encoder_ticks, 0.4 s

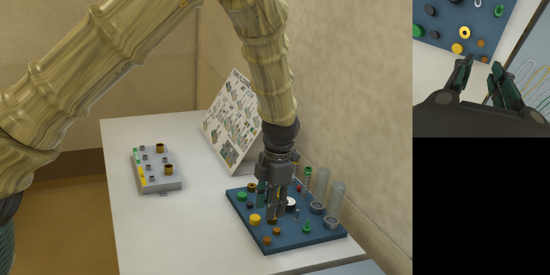R joints 146 29 -7 111 -36 -35 38, 652 -456 134, 0 0 -100, -50 -86 0, 39. Torso joints 692. Base. Camera -102 -822 743, 71 54 -45, 62 -78 3
3707,2377,1974,3311,1642,1654,2481,39,692,0,0,2048

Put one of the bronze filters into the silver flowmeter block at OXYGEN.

3662,2384,1966,3315,1620,1706,2470,39,692,0,0,2048
